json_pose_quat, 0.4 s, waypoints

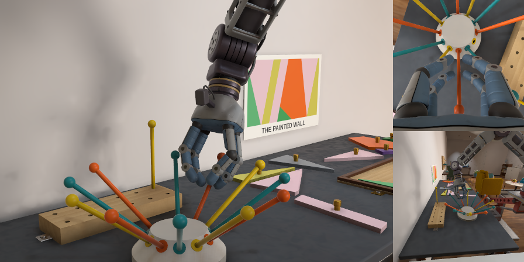R 243 -583 105, 42 16 -89, 35 -94 0, 15, tips 18 -16 147, 18 15 147, -18 16 147, -18 -15 147. Base. Camera 758 -49 326, -67 -72 -18, -74 68 0
{"arm": {"position": [0.243, -0.583, 0.105], "rotation": [0.041, -0.957, -0.175, -0.229], "gripper": 0.015, "thumb": [0.018, -0.016, 0.147], "index": [0.018, 0.015, 0.147], "middle": [-0.018, 0.016, 0.147], "ring": [-0.018, -0.015, 0.147]}, "base": [0.000, 0.000, 0.000]}

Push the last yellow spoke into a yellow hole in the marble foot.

{"arm": {"position": [0.244, -0.582, 0.117], "gripper": 0.017, "thumb": [0.018, -0.017, 0.147], "index": [0.018, 0.016, 0.147], "middle": [-0.018, 0.017, 0.147], "ring": [-0.018, -0.017, 0.147]}}
